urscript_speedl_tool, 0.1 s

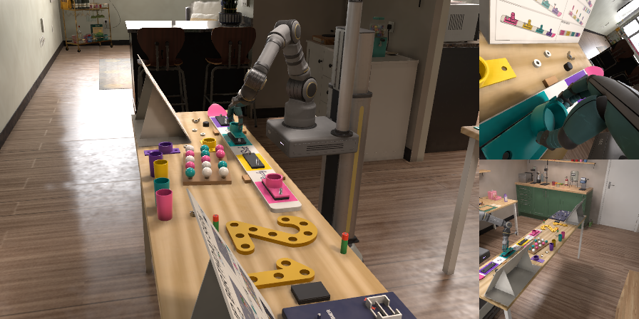R -5 524 1693, 2 100 2, -54 0 84, 42, tips 13 11 105, 17 66 105, 4 66 105. Base. Camera 589, 1 36 93, 100 -2 0

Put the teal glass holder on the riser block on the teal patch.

speedl(in_tool([0.003, 0.003, 0.035, 0.00, 0.00, 0.00]), a=5)
rq_move(168)
set_thumb([0.000, 0.000, 0.000])
set_index([0.000, 0.000, 0.000])
set_middle([0.000, 0.000, 0.000])
set_base([0.000, 0.000, 0.00])
